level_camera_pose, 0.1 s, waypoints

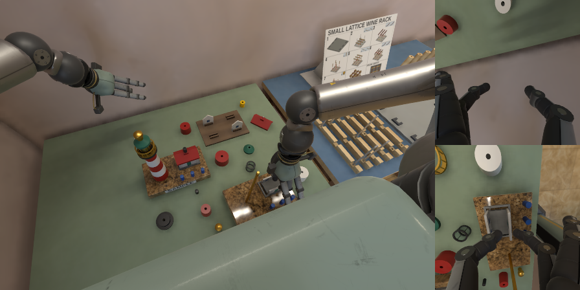R 204 629 255, 5 99 -10, 37 -11 -92, 18, tips 0 -18 144, 23 95 136, 0 17 147, -23 97 134. L -362 500 550, 4 83 56, -100 2 4, 61, tips 0 40 145, 23 -98 133, 0 -39 147, -23 -96 135. Base. Head -21 57. Camera 1531, 0 84 54, 100 0 0
R551657314505599490537489408018t500500500i500500500m500500500r500500500 L410625387504583556400502504061t500500500i500500500m500500500r500500500 B500500500 E500500

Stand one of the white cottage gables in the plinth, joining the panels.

R536652334505599491537489408020t500499501i500508493m500501500r500505496 L410625387505583556400503505061i500496496m500499500r500496496
